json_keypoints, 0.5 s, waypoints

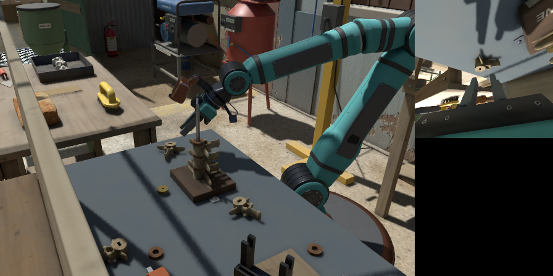R 449 -135 85, 64 -25 -73, 37 93 0, 27. Camera 794 828 579, -36 -81 -46, -91 40 0
{"arm": {"points": [372.3, -105.1, 172.5, 440.1, -157.1, 84.9, 457.4, -113.0, 85.0]}}

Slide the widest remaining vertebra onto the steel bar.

{"arm": {"points": [372.7, -105.6, 110.5, 440.7, -157.0, 22.9, 457.8, -112.9, 22.9]}}
